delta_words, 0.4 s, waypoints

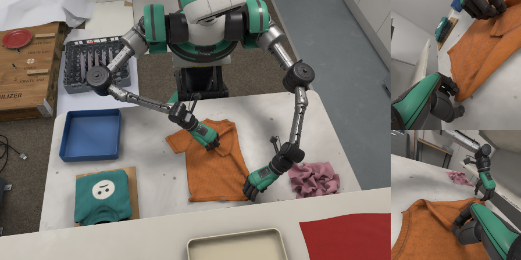R 90 1065 617, 25 96 12, 81 -14 -57, 0, tips 13 46 121, 17 58 126, 4 56 125, -13 49 122, -28 52 109. L 246 1065 399, 6 96 -29, 97 1 22, 33, tips 15 -22 124, 21 -71 125, 4 -70 125, -13 -71 122, -27 -74 109. Base. Camera 1093, 1 85 53, 100 -2 0

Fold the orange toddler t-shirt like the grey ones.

R right 0t506523488i502480492m501491496r500500500l500501500 L left 1 down 4 near 1 tipleft 1 close 1t500500500i500501500m500500500r500501500l500501500 B500500500
